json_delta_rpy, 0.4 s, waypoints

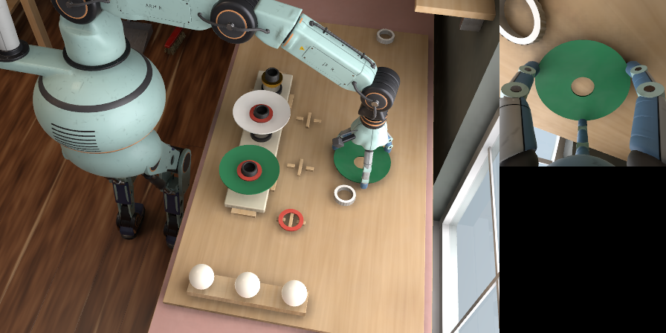R -101 -700 30, 0 0 -100, 99 16 0, 136, tips 0 -77 148, 66 38 148, -64 37 149. Base. Camera -1001 -625 1187, 57 14 -81, 23 -97 -1

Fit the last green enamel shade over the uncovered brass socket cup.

{"arm": {"position": {"x": -0.2, "y": 0.0, "z": 2.8}, "rotation": {"roll": 0.1, "pitch": 0.0, "yaw": 0.0}, "grip": 0.85, "thumb": {"thumb_x": 0.0, "thumb_y": 30.8, "thumb_z": 4.1}, "index": {"index_x": -38.6, "index_y": -23.8, "index_z": 3.1}, "middle": {"middle_x": 37.4, "middle_y": -20.9, "middle_z": 3.0}}}
